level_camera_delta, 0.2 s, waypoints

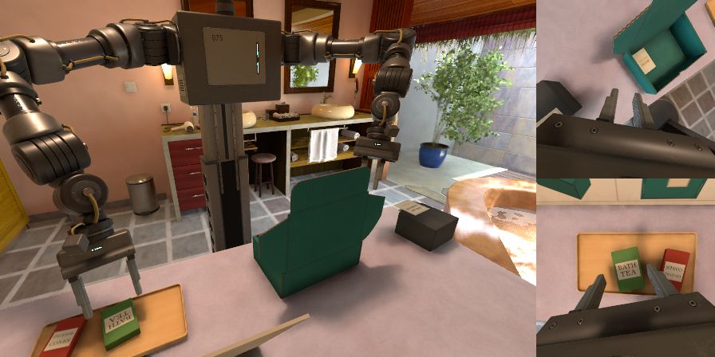R -302 388 334, 23 93 -30, -80 0 -60, 72. L 273 274 603, -23 90 -37, -92 -9 37, 26. Base. Camera 455, 0 39 92, 100 1 0

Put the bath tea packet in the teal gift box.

R496545501500500500503 L500500500500499500500 B500500499
